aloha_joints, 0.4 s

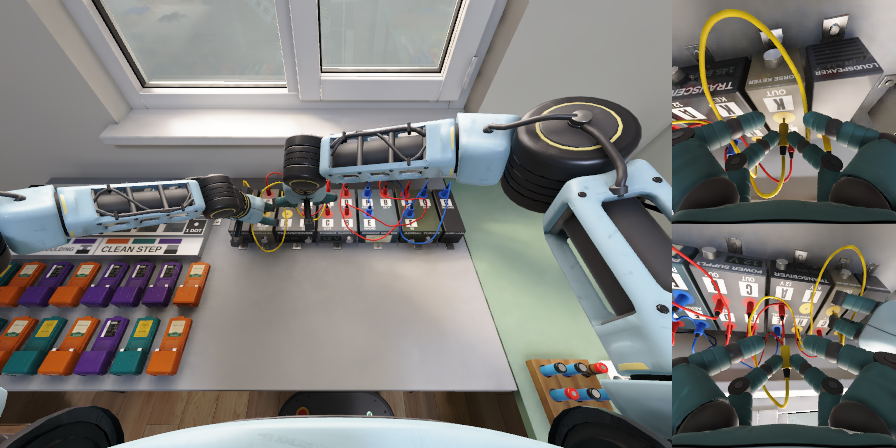R joints 98 5 -108 86 69 -62 -10, 543 76 186, 49 13 -86, -17 98 5, 33, tips 19 -24 109, 19 25 109, -19 14 132, -19 -9 131. L joints 87 48 -114 99 54 -45 -30, 572 206 84, 50 -8 -86, 17 98 1, 32, tips 19 24 109, 19 -24 109, -19 -12 131, -19 11 130. Torso joints 724. Base. Head 0 53. Camera 128 1 635, 60 0 -80, 0 -100 0
[1.512, 0.841, -1.984, 1.725, 0.936, -0.793, -0.525, 0.29, 0.019, 0.024, 0.109, 0.019, -0.024, 0.109, -0.019, -0.012, 0.131, -0.019, 0.011, 0.130, 1.702, 0.091, -1.883, 1.493, 1.198, -1.088, -0.170, 0.29, 0.019, -0.024, 0.109, 0.019, 0.025, 0.109, -0.019, 0.014, 0.132, -0.019, -0.009, 0.131, 0.724, 0.000, 0.000, 0.000, 0.001, 0.925]

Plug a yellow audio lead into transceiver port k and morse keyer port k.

[1.497, 0.852, -1.980, 1.713, 0.959, -0.756, -0.542, 0.29, 0.019, 0.024, 0.109, 0.019, -0.024, 0.109, -0.020, 0.000, 0.126, -0.019, 0.000, 0.126, 1.703, 0.092, -1.883, 1.495, 1.197, -1.088, -0.168, 0.28, 0.019, -0.024, 0.109, 0.019, 0.024, 0.109, -0.020, 0.001, 0.127, -0.019, 0.004, 0.126, 0.724, 0.000, 0.000, 0.000, 0.001, 0.925]
